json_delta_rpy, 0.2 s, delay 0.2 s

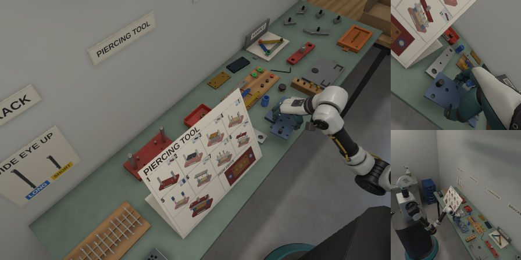R 482 -315 83, -1 -12 -99, 100 1 -1, 62, tips 15 8 124, 24 85 125, 6 85 125, -10 43 55, -22 42 51. Base. Camera 384 379 917, 35 -46 -82, -81 -58 -2

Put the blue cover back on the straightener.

{"arm": {"position": {"x": 14.4, "y": -34.4, "z": -1.1}, "rotation": {"roll": 2.7, "pitch": -0.1, "yaw": -2.4}, "grip": 0.49}}
